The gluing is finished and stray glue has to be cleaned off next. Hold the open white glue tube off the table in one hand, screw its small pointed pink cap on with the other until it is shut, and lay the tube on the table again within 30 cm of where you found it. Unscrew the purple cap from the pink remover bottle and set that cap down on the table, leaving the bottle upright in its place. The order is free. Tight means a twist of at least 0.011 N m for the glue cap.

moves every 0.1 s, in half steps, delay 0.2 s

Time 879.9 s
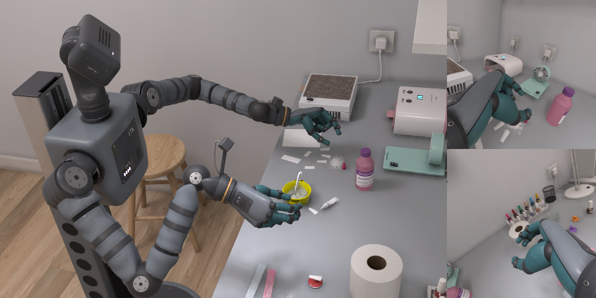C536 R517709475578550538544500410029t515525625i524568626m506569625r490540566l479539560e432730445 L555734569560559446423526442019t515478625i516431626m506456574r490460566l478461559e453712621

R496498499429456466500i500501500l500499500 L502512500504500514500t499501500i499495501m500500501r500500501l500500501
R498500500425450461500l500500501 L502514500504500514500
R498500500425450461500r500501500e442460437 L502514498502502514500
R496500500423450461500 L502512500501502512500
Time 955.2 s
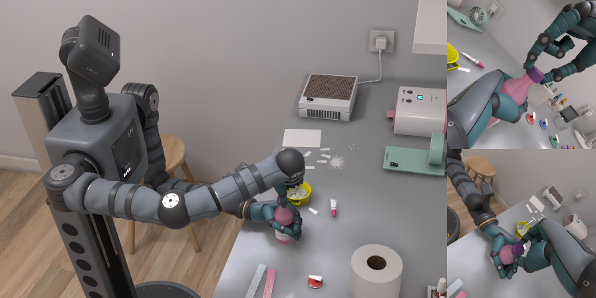C536 R514725497499600501503499600010t515530624i515565626m507545563r490543556l478541551e456687455 L519743487539507408408506461000t516461620i522446622m505456620r488447622l473442607e424754558

hold
hold
R498504500
Rt500517495
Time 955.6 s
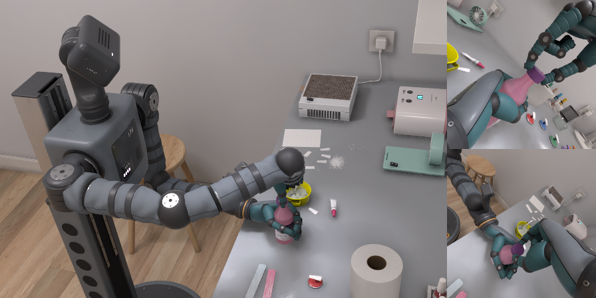C536 R514724497499600500503500600010t516530624i515565626m507545563r490543556l478541551e456687454 L519743487539507408408505461000t516461620i522446622m505456620r488447622l473442607e424754559

hold
hold
R496492500
R496486500
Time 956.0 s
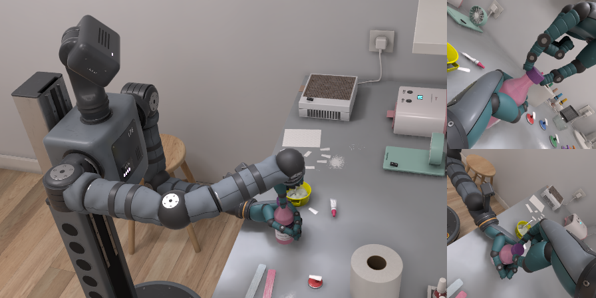C536 R514725497499600500503500600010t516530624i515565626m507545563r490543556l478541551e456688454 L519743487539507408408505461000t516461620i522446622m505456620r488447622l473442607e424754559

R498478498
R497476490500504500500
R496480466500516500500
R495488440500528500500 L498506502
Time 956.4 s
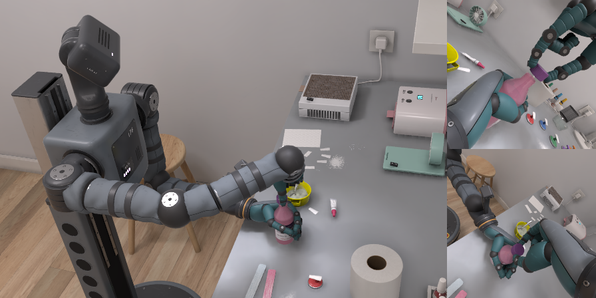C536 R514722497499600500503500600010t515530624i515565626m507545563r490543556l478541551e456686455 L519743487539507408408505461000t516461620i522446622m505456620r488447622l473442607e424754559

R493494426500534500500 L498498502
R493496424500536498500e462500438 L498488502e511500509
R493498424498536498500 L498472502e520500514
R493500428498534500500 L498458500e524498511
